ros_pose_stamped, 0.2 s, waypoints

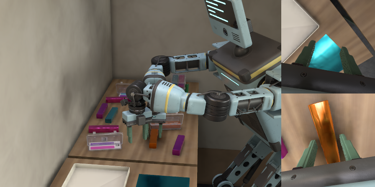R 510 -73 35, 0 -1 -100, 94 -35 0, 50. L 657 166 158, -1 1 -100, -99 -17 1, 55. Base. Camera 1060 1621 950, -26 -89 -37, -96 28 0
right_pose: {position: {x: 0.5099, y: -0.0732, z: 0.0348}, orientation: {x: 0.823, y: 0.568, z: -0.005, w: 0.002}}
right_gripper: {position: 0.0500}
left_pose: {position: {x: 0.6568, y: 0.1659, z: 0.1581}, orientation: {x: -0.766, y: 0.643, z: 0.006, w: 0.000}}
left_gripper: {position: 0.0547}
base: {forward: 0.0000, left: 0.0000, turn_left: 0.000}

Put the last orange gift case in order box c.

right_pose: {position: {x: 0.5077, y: -0.0695, z: 0.0398}, orientation: {x: 0.826, y: 0.563, z: -0.004, w: 0.002}}
right_gripper: {position: 0.0325}
left_pose: {position: {x: 0.6563, y: 0.1656, z: 0.1584}, orientation: {x: -0.765, y: 0.644, z: 0.007, w: 0.000}}
